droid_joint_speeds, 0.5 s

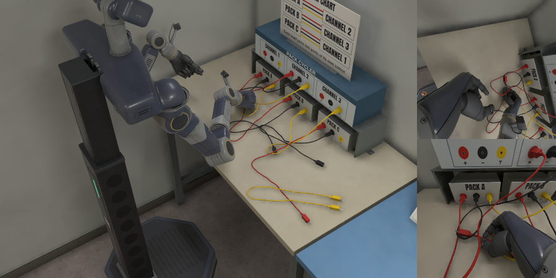R joints -3 34 -55 68 -6 -49 96, 569 113 861, 19 56 -81, 95 -32 0, 0, tips 17 39 121, 17 54 122, 7 43 69, -10 40 61, -21 40 54. L joints 63 12 -44 130 32 -106 106, 419 212 1029, 52 -73 -43, -18 -59 78, 13, tips 15 -27 124, 15 -67 125, 7 -44 74, -10 -40 66, -21 -39 60. Torso joints 643. Base. Camera -382 -1312 2266, 34 64 -69, 85 -52 -6

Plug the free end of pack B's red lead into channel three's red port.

[0.04, -0.02, 0.00, 0.07, 0.01, -0.04, -0.04, 1.00, -0.002, 0.003, 0.001, 0.001, -0.002, 0.001, 0.000, 0.000, -0.009, 0.000, 0.002, -0.006, -0.001, 0.002, -0.005, 0.00, 0.00, 0.00, 0.00, 0.00, 0.00, 0.00, 0.86, 0.000, 0.000, 0.000, 0.000, 0.000, 0.000, 0.000, 0.000, 0.000, 0.000, 0.000, 0.000, 0.000, 0.000, 0.000, 0.000, 0.000, 0.000, 0.000]
